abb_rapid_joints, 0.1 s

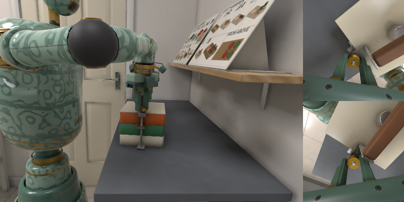R joints 101 41 -88 116 131 -112 -18, 423 -150 164, 0 1 -100, 76 65 0, 27. L joints 112 21 -103 102 131 -95 53, 446 52 160, 0 -1 -100, -81 -59 1, 27. Torso joints 324. Base. Camera 414 -803 335, 6 97 -22, 100 -6 4
T_ROB_R: MoveAbsJ [100.6,40.5,-88.1,115.8,130.9,-112.4,-18.5], vmax, fine, tool0;
T_ROB_R: g_MoveTo 26.9;
T_ROB_L: MoveAbsJ [112.3,21.1,-103.1,102.0,130.7,-94.6,52.9], vmax, fine, tool0;
T_ROB_L: g_MoveTo 27.0;
Set_torso [324.0];
Set_base [0.0,0.0,0.0];

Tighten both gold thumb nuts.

T_ROB_R: MoveAbsJ [105.4,40.9,-93.9,116.1,130.2,-107.3,7.2], vmax, fine, tool0;
T_ROB_R: g_MoveTo 0.3;
T_ROB_L: MoveAbsJ [108.0,21.8,-98.0,102.0,129.8,-100.9,28.2], vmax, fine, tool0;
T_ROB_L: g_MoveTo 0.3;
